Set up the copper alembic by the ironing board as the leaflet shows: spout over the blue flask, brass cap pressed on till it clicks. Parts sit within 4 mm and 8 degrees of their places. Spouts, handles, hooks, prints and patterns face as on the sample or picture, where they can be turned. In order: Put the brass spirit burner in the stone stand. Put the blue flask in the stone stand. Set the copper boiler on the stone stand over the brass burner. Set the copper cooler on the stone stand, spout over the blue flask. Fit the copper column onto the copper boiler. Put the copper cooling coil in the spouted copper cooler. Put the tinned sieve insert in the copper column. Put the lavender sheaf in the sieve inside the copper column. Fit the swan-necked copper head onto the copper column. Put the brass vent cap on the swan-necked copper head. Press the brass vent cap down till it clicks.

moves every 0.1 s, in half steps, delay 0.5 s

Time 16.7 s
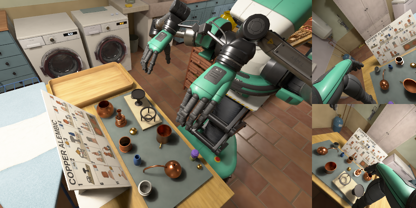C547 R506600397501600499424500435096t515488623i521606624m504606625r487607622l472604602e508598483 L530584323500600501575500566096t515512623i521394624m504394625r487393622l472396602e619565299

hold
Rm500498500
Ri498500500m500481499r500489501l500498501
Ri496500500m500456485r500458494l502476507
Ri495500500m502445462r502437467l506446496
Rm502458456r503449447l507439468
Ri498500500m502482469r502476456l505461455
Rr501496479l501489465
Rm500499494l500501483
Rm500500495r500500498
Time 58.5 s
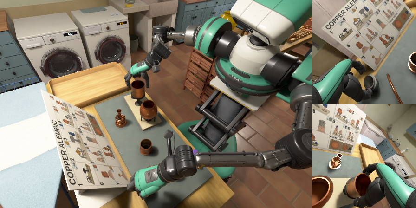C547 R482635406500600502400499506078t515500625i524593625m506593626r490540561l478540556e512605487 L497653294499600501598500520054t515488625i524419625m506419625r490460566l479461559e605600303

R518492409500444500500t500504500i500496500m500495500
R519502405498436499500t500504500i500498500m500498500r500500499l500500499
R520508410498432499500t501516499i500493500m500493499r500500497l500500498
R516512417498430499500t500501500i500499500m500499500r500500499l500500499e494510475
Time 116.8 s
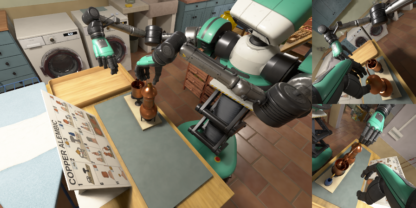C547 R453614408502600499551498414040t515520624i524574626m507574625r490540566l478539560e501599465 L499604380497600498566501425029t518474625i521429626m504431626r487431622l473429610e585577322

Lt490491495i499499499m500495495
Lt497506505i493522518m499520515r500506505l500499499
Lt494521512i490555529m499568522r502546520l501517510
Lt484535511i493581522m501600490r505589502l509559510
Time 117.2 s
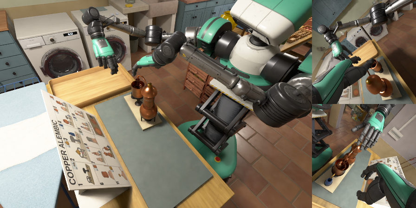C547 R453614408502600499551498414040t515520624i524574626m507574625r490540566l478539560e501599465 L499604380497600498566501425039t571415588i526365605m504357612r484376614l464397601e585577322

Lt471544502i497571507m503581459r507588464l515576481
Lt472536495m502541451r506553447l513557461
Lt479524493i501514497m501510473l509522462
Lt490509495l504502482
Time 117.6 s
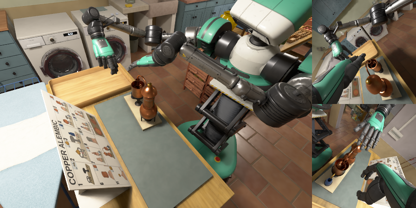C547 R453614408502600499551498414040t515520624i524574626m507574625r490540566l478539560e501599465 L499604380497600498566501425022t558402580i522371611m504360614r483363605l461382591e585577322

Lt496503497i500503499r500500496l501500494
L498500499t499501499i500503499
L496502498502500496500t498502499l500500499
L495504497503500495500t499501499
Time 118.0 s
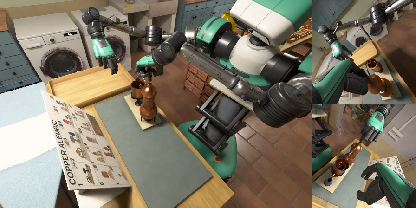C547 R453614408502600499551498414040t515520624i524574626m507574625r490540566l478539560e501599465 L499604380497600498566501425000t530448585i517450625m506455579r490459574l476461571e585577322

L495502496503500497500t499501499
L497500497503500499500
L499500497
L502504501
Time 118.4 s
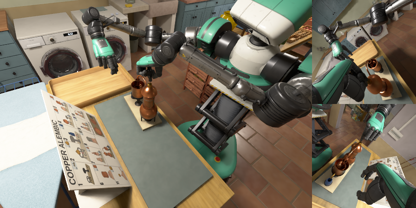C547 R453614408502600499551498414040t515520624i524574626m507574625r490540566l478539560e501599465 L498604379497600498566501425000t523455582i517451625m506457575r490460566l478461560e585577322

L501506503
L500508500
L500510500
L500514500
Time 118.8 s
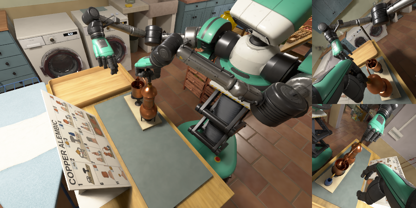C547 R453614408502600499551498414040t515520624i524574626m507574625r490540566l478539560e501599465 L497605379500600500566501425000t521456581i517452625m506457575r490460566l478461560e584578323

L501520498e502502496
L501524498
L503530497
L503532497
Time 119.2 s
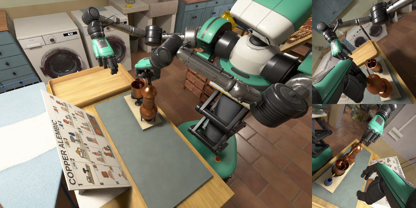C547 R453614408502600499551498414040t515520624i524574626m507574625r490540566l478539560e501599465 L498606379499600501566501425000t521456581i517452625m506457575r490460566l478461560e584579323

L502534496
hold
Li499497501
hold
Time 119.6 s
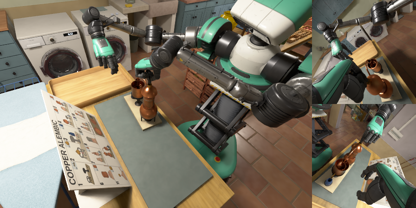C547 R453614408502600499551498414040t515520624i524574626m507574625r490540566l478539560e501599465 L497607379498600501566502425000t521456581i517454624m506457575r490460566l478461560e584578323

Li499495502
hold
L503528497i499494502
L503518497i499495502
L502508496i499495502
L501498498i499495501
L501484498
L500466500e501474507
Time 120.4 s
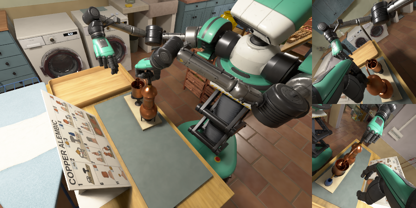C547 R453614408502600499551498414040t515520624i524574626m507574625r490540566l478539560e501599465 L497607379498600501566503425000t521456580i518455624m506457575r490460566l478461560e585579323

L502452501i500499501e501454512
L502444501e504446515
L500442500i500501500e505448518
Re501498503 L500446500i500501500e505452522
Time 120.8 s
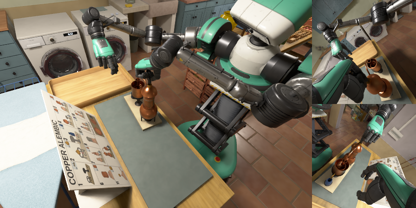C547 R453614408502600499551498414040t515520624i524574626m507574625r490540566l478539560e501599465 L498607379499600501566501425000t521456581i517451625m506457575r490460566l478461560e584578323

L500456500e502462519
L501466498e500472515
L501478498e502480510
L500490500e501486507
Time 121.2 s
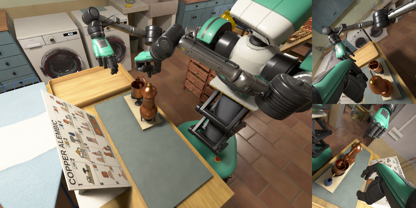C547 R453613408502600499551498414040t515520624i524574626m507574625r490540566l478539560e501599465 L498597379499600500566501425000t521456581i517451625m506457575r490460566l478461560e585570325

L500496500
L502496501500500500500
hold
hold
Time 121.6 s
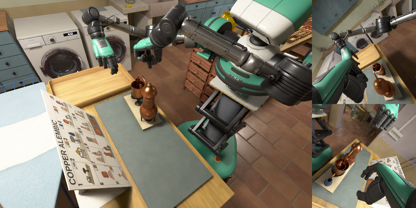C547 R453614408502600499551498414040t515520624i524574626m507574625r490540566l478539560e501598465 L498588379499600500566501425000t521456581i517452625m506457575r490460566l478461560e586562329

hold
Lt500500502i500497501
L500500500t499502517i499482504m500499511r500501505l500500501
Lt497519538i500468505m499488532r499500524l501502514
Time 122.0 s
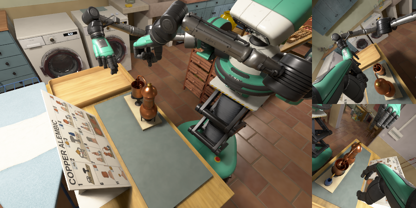C547 R453614408502600499551498414040t515520624i524574626m507574625r490540566l478539560e501598465 L498585379499600501566501425000t521456581i517452624m506457575r490460566l478461560e586560330

Lt495542541i502451500m498460547r497473550l499490538
Lt495552525i504462498m498441538r497446550l495457546
Lt497536507i504474496m499449518r498436529l493435527
Lt499518498i502489497m500476502r500457506l496450506
Lt500507498m500491499r501483498l499474493
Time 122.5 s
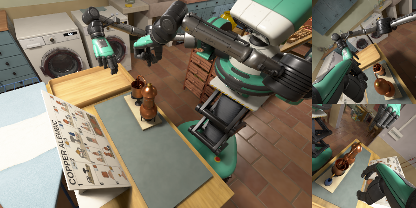C547 R453614408502600499551498414040t515520624i524574626m507574625r490540566l478539560e501598465 L498586379500600501566501425000t521456591i517443627m506457581r490461569l478461561e586560330

Lr500494498l500490495
hold
hold
hold
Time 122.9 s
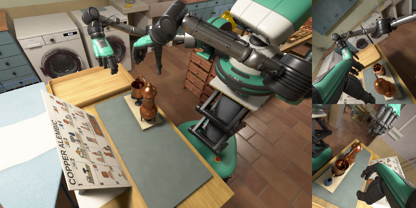C547 R453614408502600499551498414040t515520624i524574626m507574625r490540566l478539560e501598465 L498586379500600501566501425094t515507625i521398625m504399626r487404624l472412609e586560330

hold
hold
hold
hold
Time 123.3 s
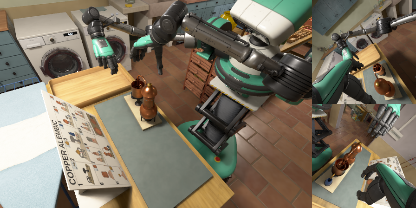C547 R453614408502600499551498414040t515520624i524574626m507574625r490540566l478539560e501598465 L498586379500600501566501425096t515512623i521394624m504394625r487394621l472395602e586560330

hold
hold
hold
hold
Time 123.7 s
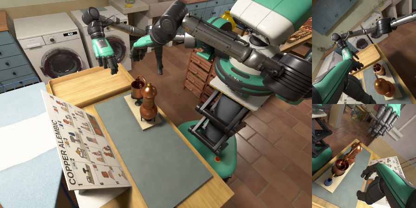C547 R453614408502600499551498414040t515520624i524574626m507574625r490540566l478539560e501598465 L498586379500600501566501425096t515512623i521394624m504394625r487393621l472395602e586560330

hold
hold
hold
hold
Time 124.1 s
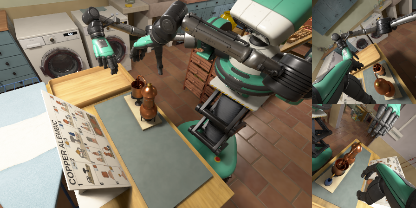C547 R453614408502600499551498414040t515520624i524574626m507574625r490540566l478539560e501598465 L498586379500600501566501425096t515512623i521394624m504394625r487393621l472395602e586560330

done
